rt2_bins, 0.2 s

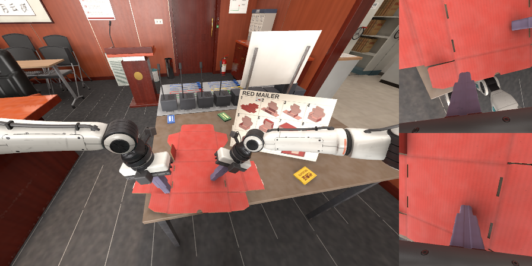R 449 -90 15, 4 44 -90, -5 -90 -44, 0. L 372 93 98, -1 -21 -98, -6 -97 21, 0. Base. Head -4 42. Camera 151 -6 552, 74 -5 -67, -7 -100 0

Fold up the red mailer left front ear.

0 128 127 128 128 128 128 254 129 159 115 126 128 130 254 128 128 128 128 128
